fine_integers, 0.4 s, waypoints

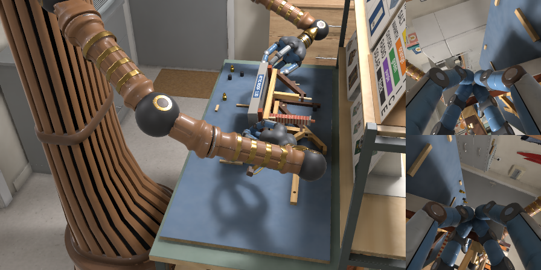R 608 -201 171, -63 73 -27, 19 48 86, 3, tips 0 -12 177, 15 2 179, -1 10 178, -15 0 179. L 606 204 170, -62 -74 -28, -20 49 -85, 7, tips 0 15 177, 13 2 178, 2 -12 178, -13 -2 178. Base. Camera 759 -1334 1052, -21 76 -61, 97 22 -5
60808,-20052,17127,2500,-20615,-13004,315,0,-1242,17719,1511,168,17896,-56,1034,17811,-1472,-11,17894,60583,20402,17032,-2230,-20725,13053,748,0,1462,17744,1299,182,17845,174,-1246,17842,-1253,-191,17845,0,0,0

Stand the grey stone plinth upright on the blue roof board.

60818,-18972,17078,2500,-20616,-13019,1708,0,-1778,17828,1962,155,17959,-58,1799,17858,-1873,73,17911,60573,19324,17022,-2232,-20720,13049,1687,0,1858,17830,1754,80,17930,74,-1771,17921,-1775,-185,17897,-1,0,0
